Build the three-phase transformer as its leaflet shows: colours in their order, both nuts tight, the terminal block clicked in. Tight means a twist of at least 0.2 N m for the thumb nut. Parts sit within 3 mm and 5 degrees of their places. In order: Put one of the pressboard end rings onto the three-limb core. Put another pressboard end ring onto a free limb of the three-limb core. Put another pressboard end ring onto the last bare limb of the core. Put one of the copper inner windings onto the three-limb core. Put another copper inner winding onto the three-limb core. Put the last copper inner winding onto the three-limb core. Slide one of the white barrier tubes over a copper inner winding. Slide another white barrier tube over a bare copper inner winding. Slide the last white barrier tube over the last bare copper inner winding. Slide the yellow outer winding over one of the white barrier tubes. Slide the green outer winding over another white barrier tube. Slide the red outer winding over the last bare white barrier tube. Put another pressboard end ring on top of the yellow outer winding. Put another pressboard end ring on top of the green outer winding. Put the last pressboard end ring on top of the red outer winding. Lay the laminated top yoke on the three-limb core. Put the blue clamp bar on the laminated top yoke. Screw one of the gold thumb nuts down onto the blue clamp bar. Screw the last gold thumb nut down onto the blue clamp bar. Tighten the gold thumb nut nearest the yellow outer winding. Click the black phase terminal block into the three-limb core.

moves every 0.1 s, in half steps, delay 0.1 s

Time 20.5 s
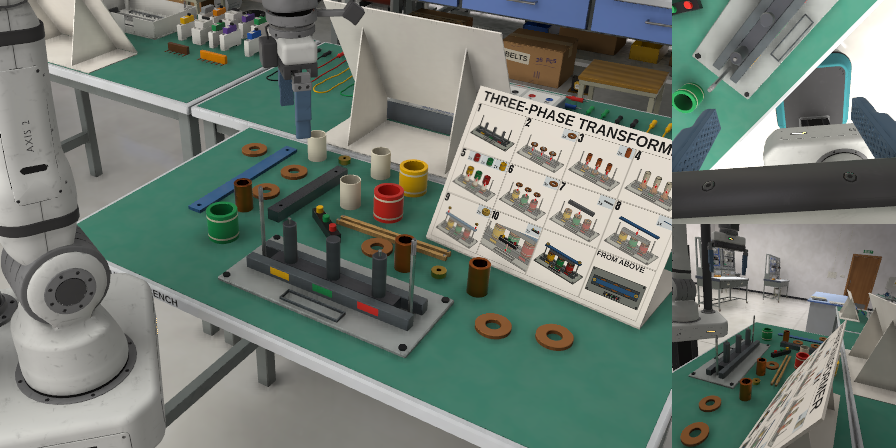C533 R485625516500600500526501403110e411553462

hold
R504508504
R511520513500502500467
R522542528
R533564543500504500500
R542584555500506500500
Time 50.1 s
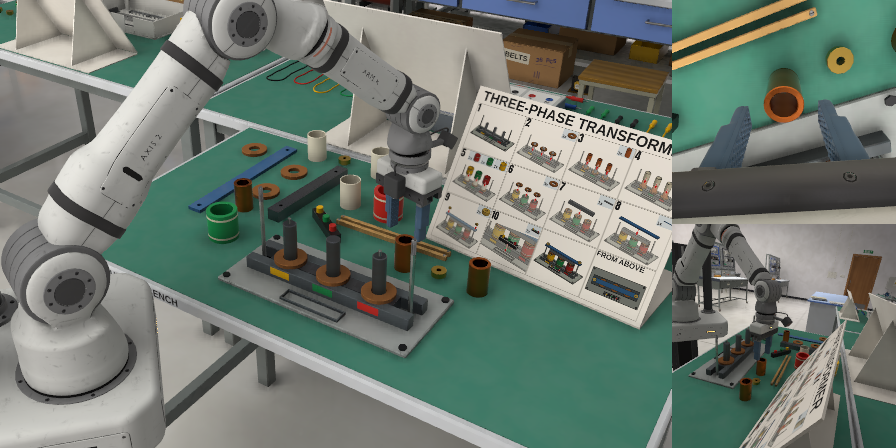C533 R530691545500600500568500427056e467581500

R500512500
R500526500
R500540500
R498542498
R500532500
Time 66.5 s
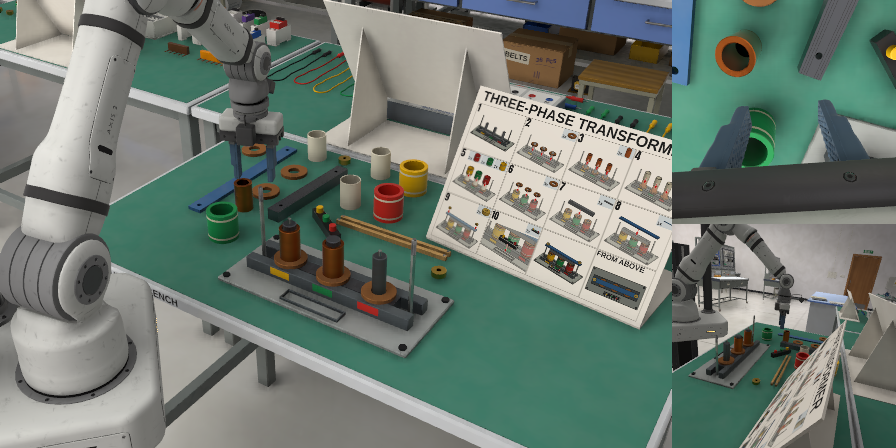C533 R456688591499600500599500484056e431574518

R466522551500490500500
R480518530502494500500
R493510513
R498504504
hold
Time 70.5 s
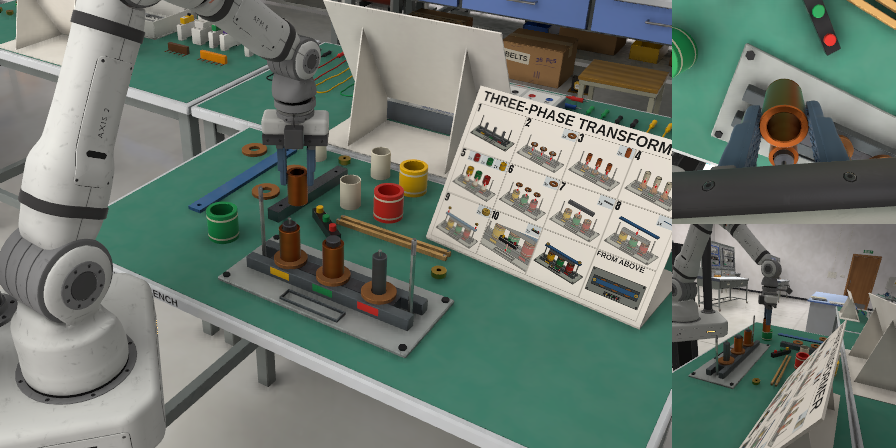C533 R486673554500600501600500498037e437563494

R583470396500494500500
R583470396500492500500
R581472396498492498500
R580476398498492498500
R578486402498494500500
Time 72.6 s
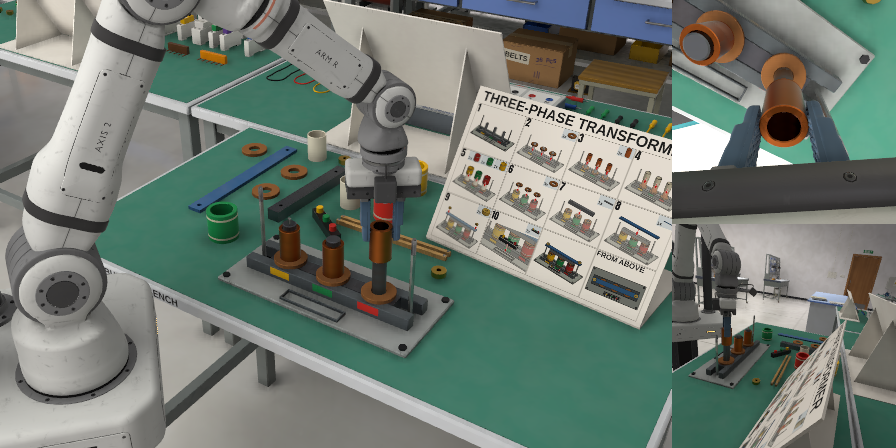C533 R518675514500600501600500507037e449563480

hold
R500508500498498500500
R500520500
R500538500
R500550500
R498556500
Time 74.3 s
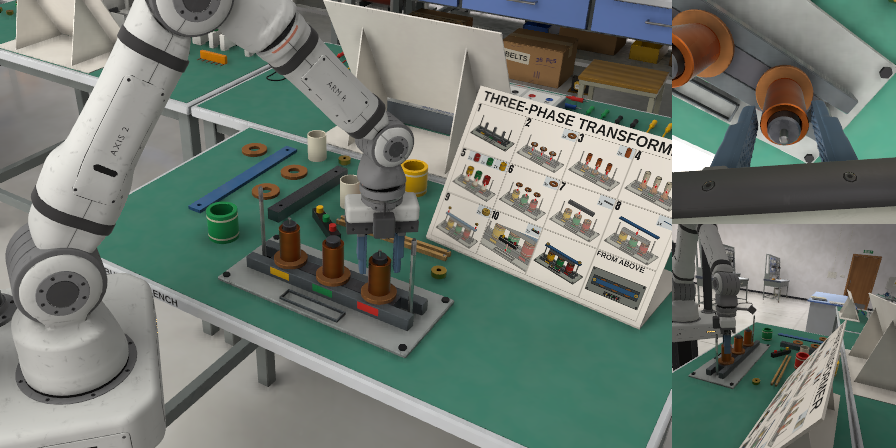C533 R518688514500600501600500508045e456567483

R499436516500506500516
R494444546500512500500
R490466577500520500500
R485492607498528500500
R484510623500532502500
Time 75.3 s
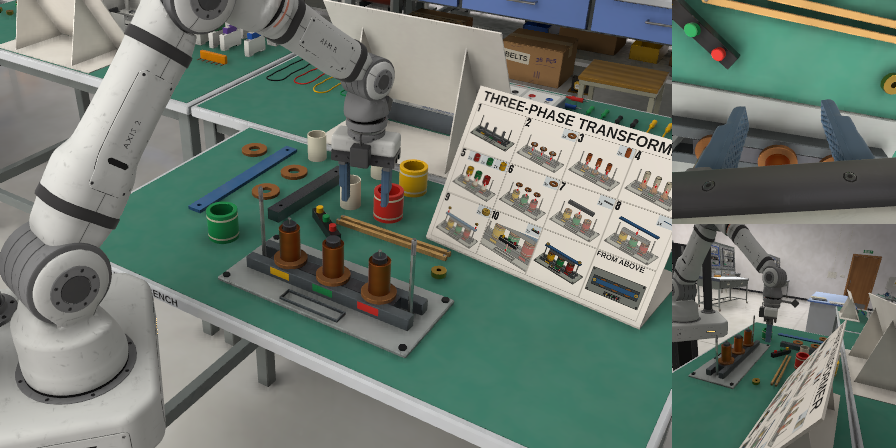C533 R511682561500600500594500465061e455576505

R484522629502532500500
R484524627502532500500
R484522625500532500500
R485522611500530500500
R487522593502524500500
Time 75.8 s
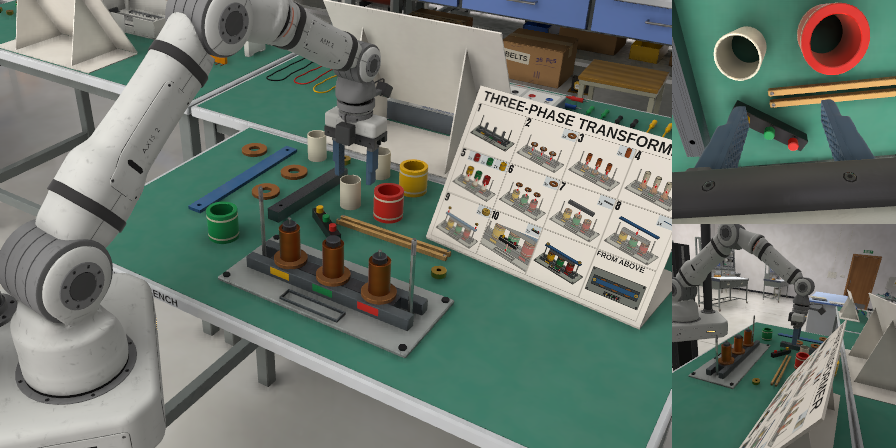C533 R507688592499600499580500441061e457592524

R491520561502516500500
R495516536502510500500
R499510514
R500502504
hold
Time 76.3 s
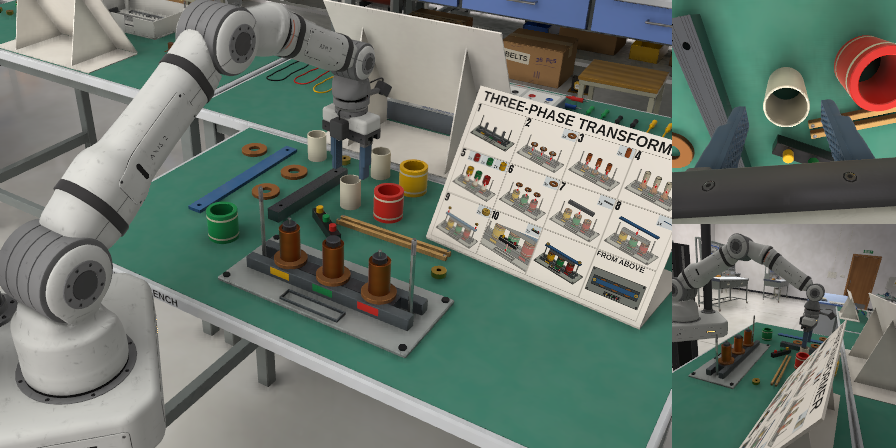C533 R506691601499600500575501434061e458599530

hold
R500508498
R500520498
R500536496
R500542496
R500536496
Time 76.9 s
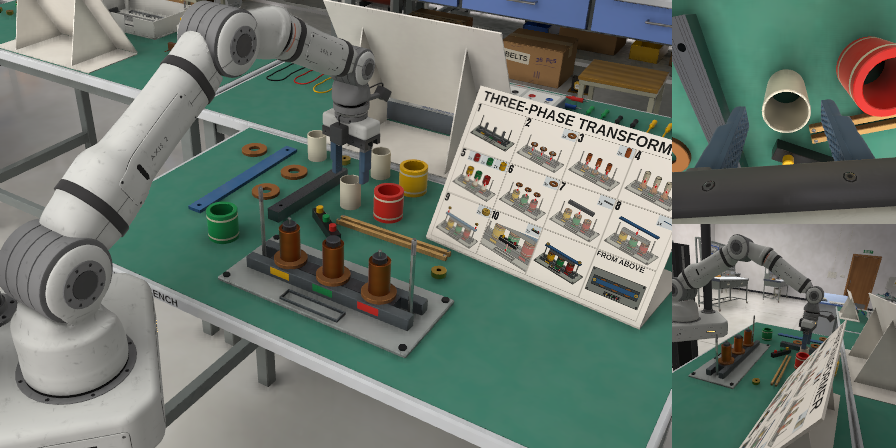C533 R506696601499600500575501434061e459601531

R500524498
R500512498
hold
R500500500
R500498500500500498471
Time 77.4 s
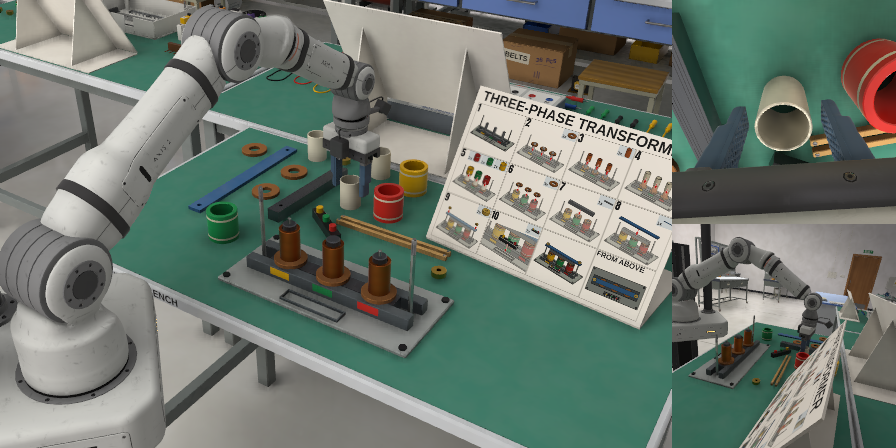C533 R506701600499600500575501434061e459602531

hold
hold
hold
hold
hold
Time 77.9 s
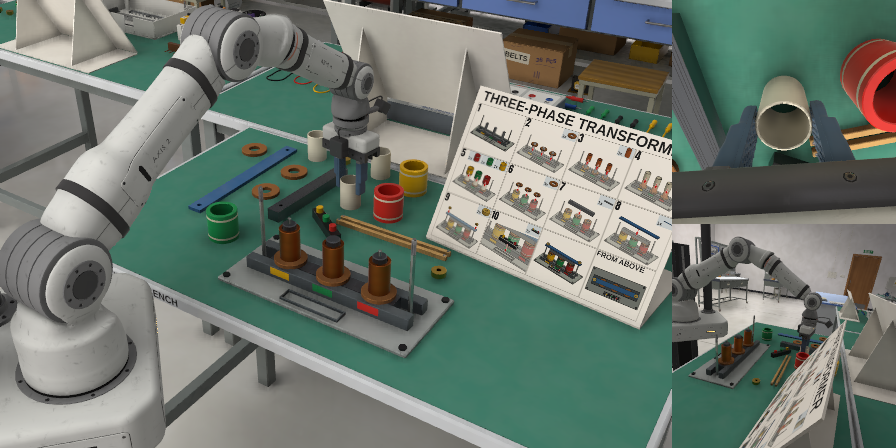C533 R506701600500600500575500434042e459601531

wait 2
R498486498
R496470494500502500500
R488444473500508500500
R478426450500512500500
R466420423500518500500
R459430404500522502500
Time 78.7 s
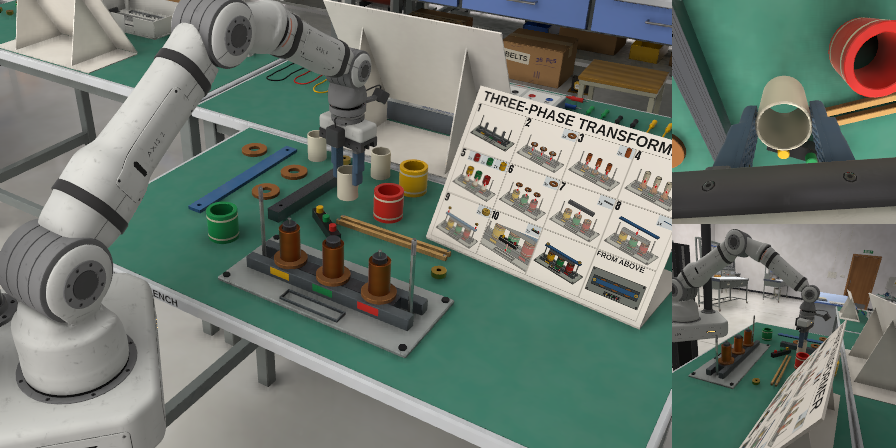C533 R503689594500600501571500430042e454588522

R454442392498524502500
R453448388498526500500
R451452388498526500500
R451454386500526500500
R451456386498526502500
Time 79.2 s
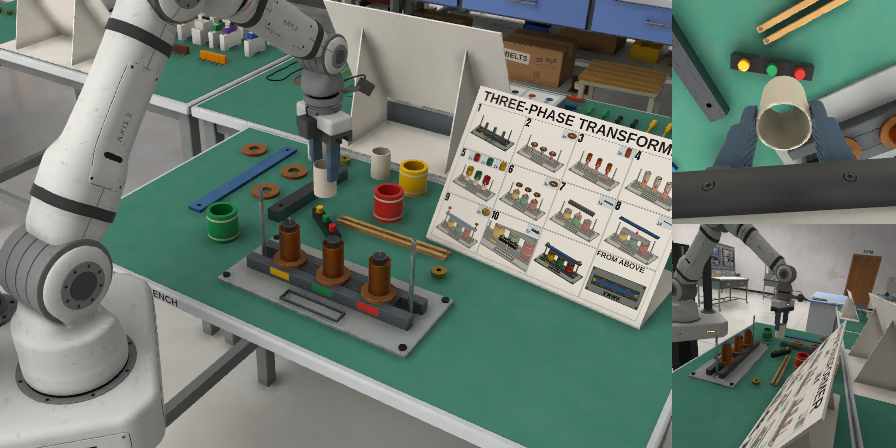C533 R492675566500600501554500416042e441567501

R451458388498526502500
R456468398498524502500
R463482413498520500500
R475506440498514500500
R485528467498508500500
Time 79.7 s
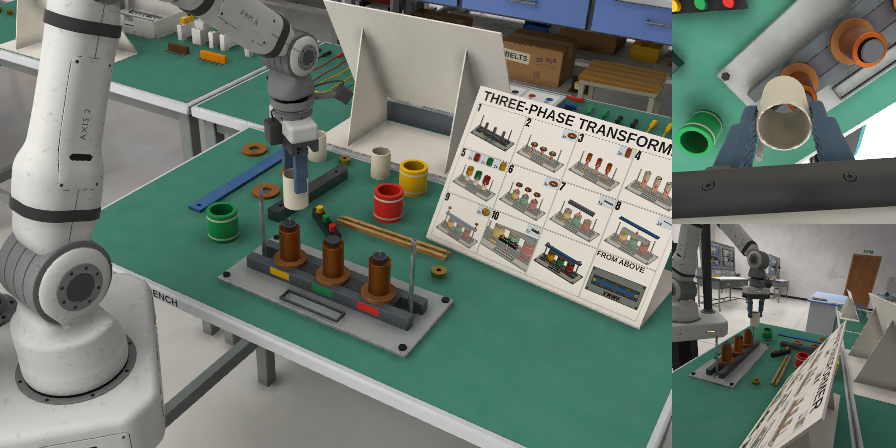C533 R481668541500600500536500407042e429558483

R493538485
R498532496
R500518498
hold
R500500500
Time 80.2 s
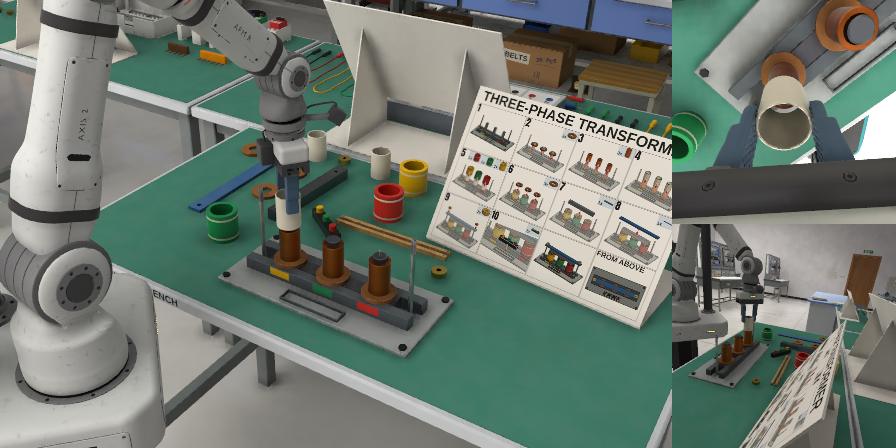C533 R479675538500600500534499406042e431558484

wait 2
R500500500
R500502500
R500506500
R500508500
R500510500
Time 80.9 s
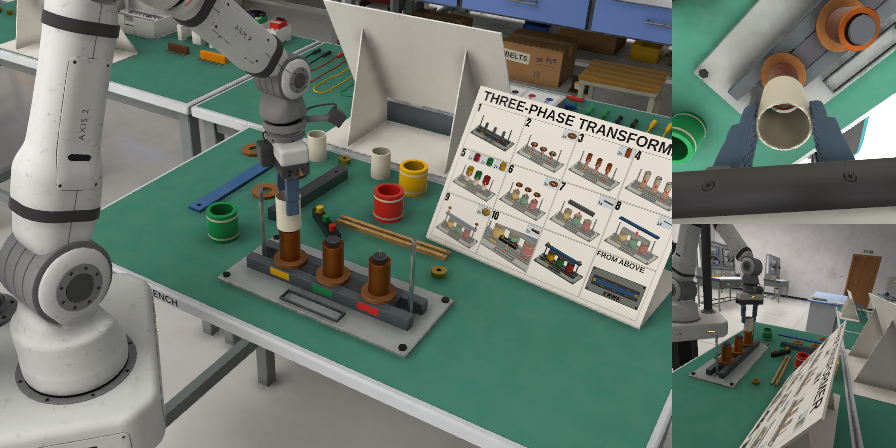C533 R479676538500600500534499406042e431558485

R500508500
hold
R500502500
hold
R500500500
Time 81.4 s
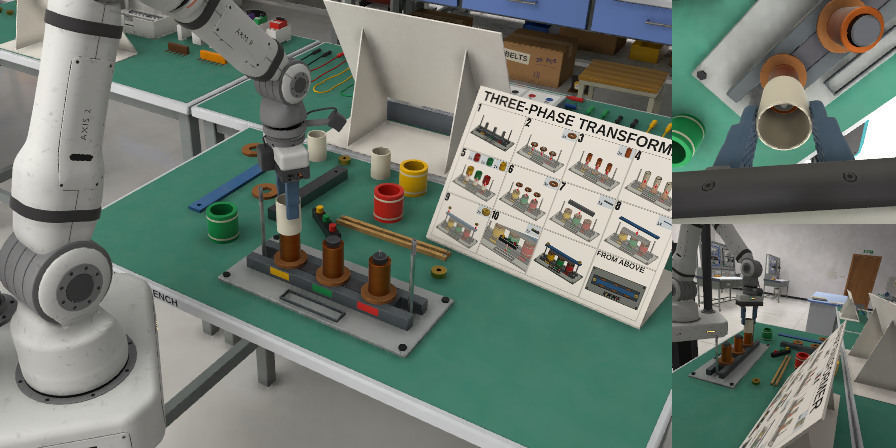C533 R480677538500600500534499406042e432559485

R500500500
R500512500
R500530500
R500550500
R500562500
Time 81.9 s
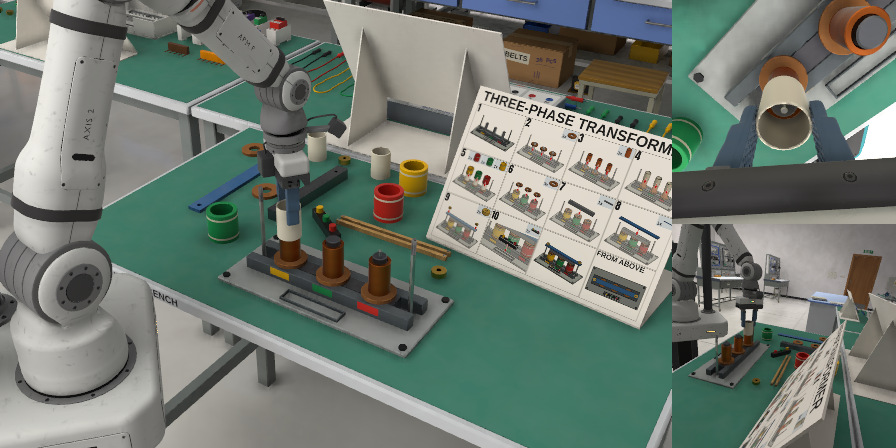C533 R480682538500600499534499406042e434560488

R500554500
R500536500502500500515
R500516500502500500508
hold
hold
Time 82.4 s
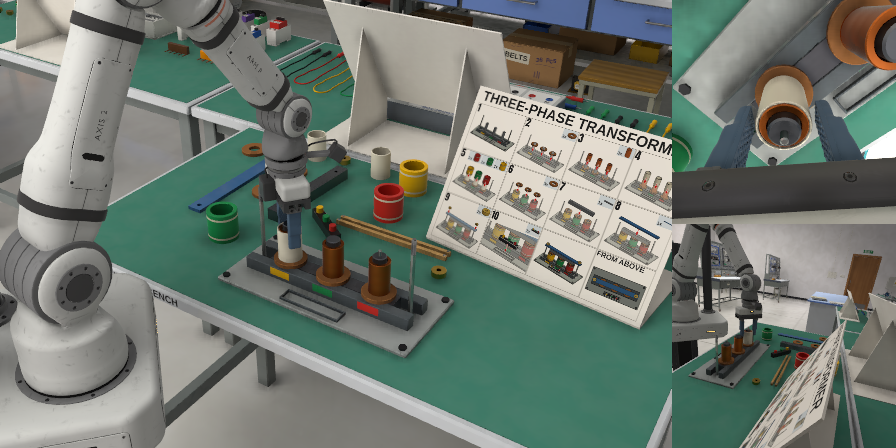C533 R480691538500600500534500406057e438563492

hold
hold
hold
hold
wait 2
R500486500
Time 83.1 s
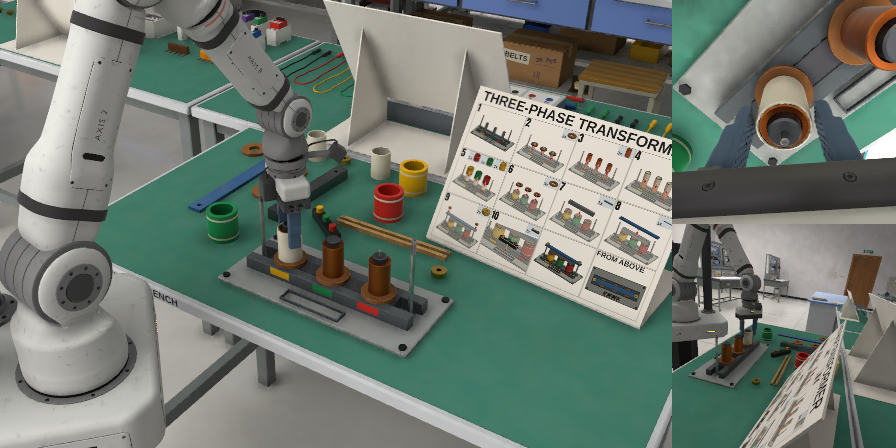C533 R480691538500600500534500406050e438563492

R500470500
R500446500
R500434500
R500442500
R498462500
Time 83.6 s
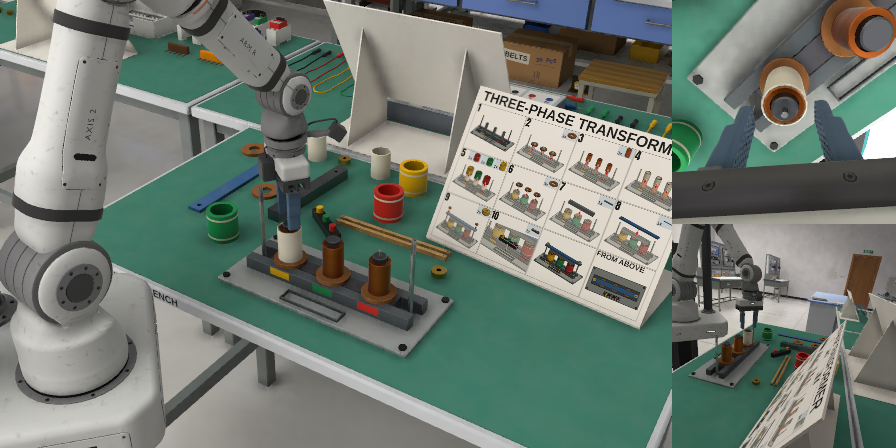C533 R480679538500600500534500406050e433559486

R500482500
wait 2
R500500500
hold
R500494500
R500482500e500482500
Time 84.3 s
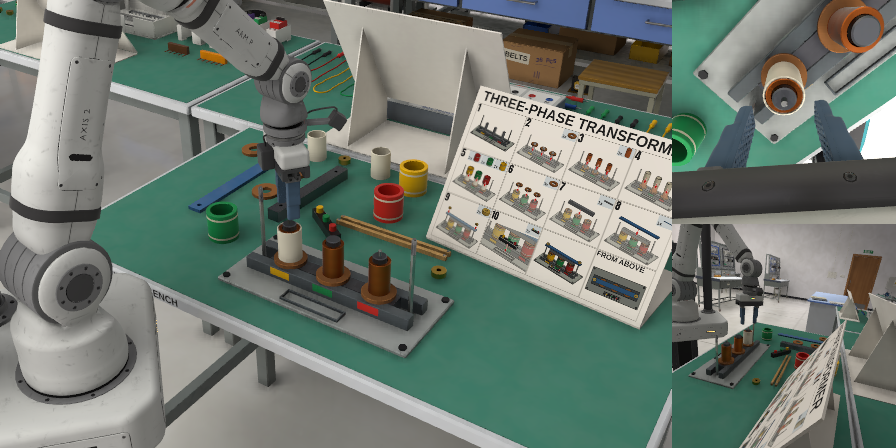C533 R480676538500600500534500406050e431559485

R500464500e500464500
R500452500e500452500
R500452500e500454500
R500458500e502456502
R500472500e504466504
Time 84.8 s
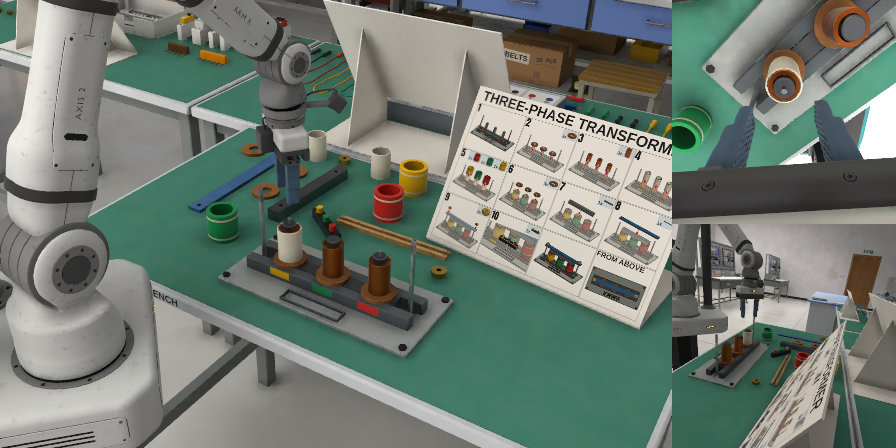C533 R480666538500600500534500406050e431548485

hold
hold
hold
hold
hold
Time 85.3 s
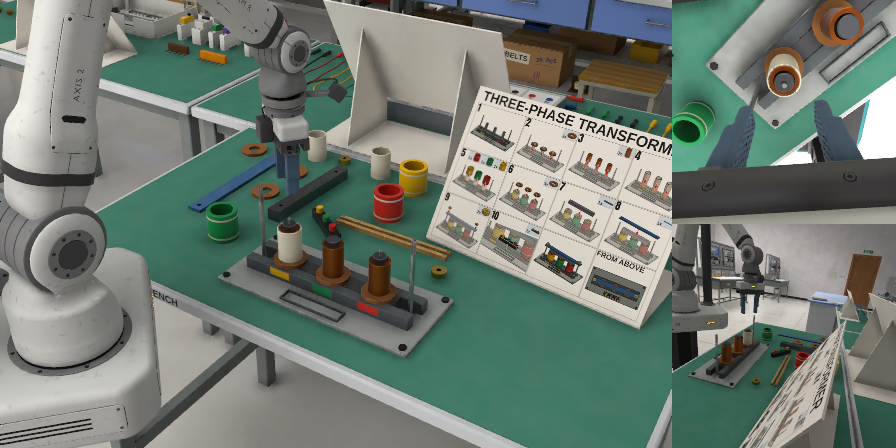C533 R480664538500600500534500406050e432546485

hold
B500500503
B501500509
B502500518
B503500529
R498500500 B504500540
B506501550
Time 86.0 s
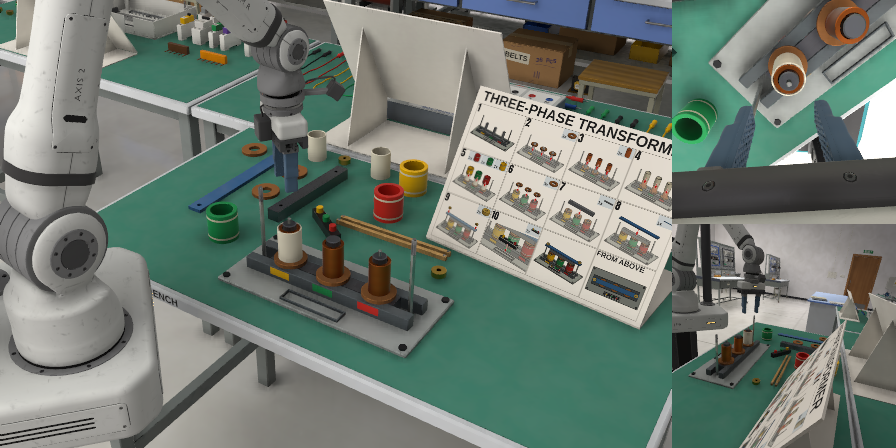C533 R477664542500600500538500407050e431546487

R500500502 B507501560
B507501568
R498500502 B508502576
B508503585
B509504591
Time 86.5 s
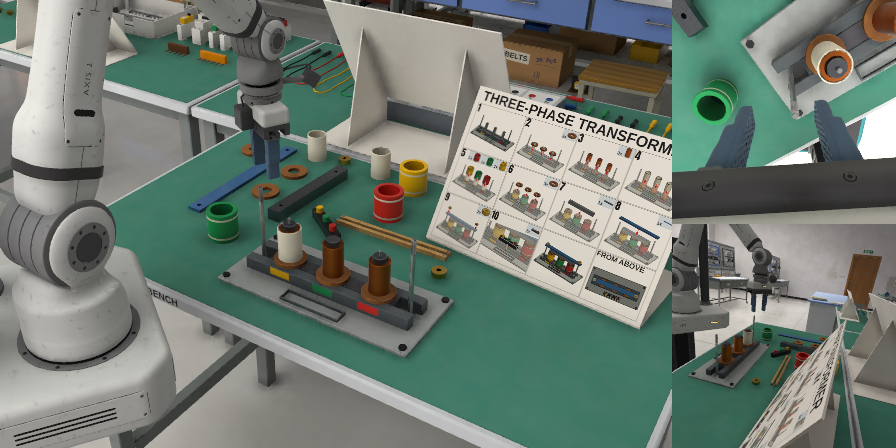C533 R464664555500600500553500415050e429546493

B509504599
B511506606
R498500502 B513507608
B512506609
B512507609
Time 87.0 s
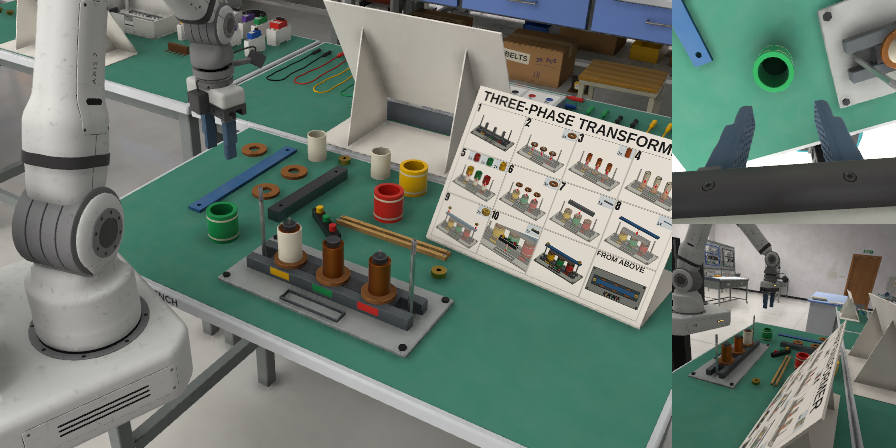C533 R438664572500600500575500434050e423546502

B512511605
B511511602
B509510605
R501494492 B511514602
B512516597
